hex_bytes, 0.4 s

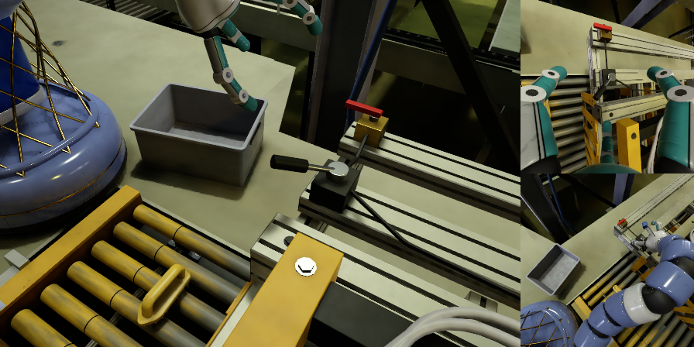R 13 235 469, 61 77 19, 47 -16 -87, 126, tips 0 -71 147, 61 35 147, -61 35 147. Camera 935, 1 69 72, 100 -2 0

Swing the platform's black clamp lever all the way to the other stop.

5DC6F68AD6E98F94E42FE8008358017DA7E98018267E9801
